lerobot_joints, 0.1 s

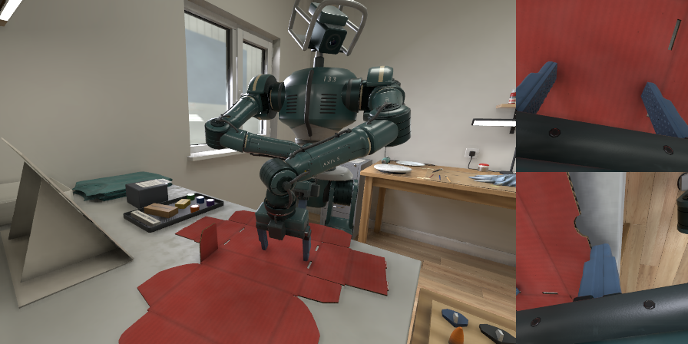R joints 65 7 -107 111 -135 86 21, 296 38 822, 25 1 -97, -97 0 -25, 0. L joints 73 7 -100 51 98 -83 -135, 481 50 817, -32 -1 -95, -1 100 0, 95. Torso joints 438. Base. Camera 988 218 1127, -88 -42 -22, -44 90 2
{"right_j1.pos": 65.1, "right_j2.pos": 7.0, "right_j3.pos": -107.1, "right_j4.pos": 110.7, "right_j5.pos": -134.6, "right_j6.pos": 86.1, "right_j7.pos": 21.1, "right_grip.pos": 0, "left_j1.pos": 72.6, "left_j2.pos": 6.6, "left_j3.pos": -99.8, "left_j4.pos": 51.3, "left_j5.pos": 97.5, "left_j6.pos": -83.3, "left_j7.pos": -135.1, "left_grip.pos": 87, "t1.pos": 438.2, "forward.pos": 0.0, "left.pos": 0.0, "turn_left.pos": 0.0}

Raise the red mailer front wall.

{"right_j1.pos": 66.2, "right_j2.pos": 5.2, "right_j3.pos": -109.8, "right_j4.pos": 113.0, "right_j5.pos": -141.7, "right_j6.pos": 90.3, "right_j7.pos": 26.1, "right_grip.pos": 0, "left_j1.pos": 71.5, "left_j2.pos": 6.5, "left_j3.pos": -100.0, "left_j4.pos": 50.4, "left_j5.pos": 97.6, "left_j6.pos": -82.9, "left_j7.pos": -136.0, "left_grip.pos": 87, "t1.pos": 437.6, "forward.pos": 0.0, "left.pos": 0.1, "turn_left.pos": 0.0}
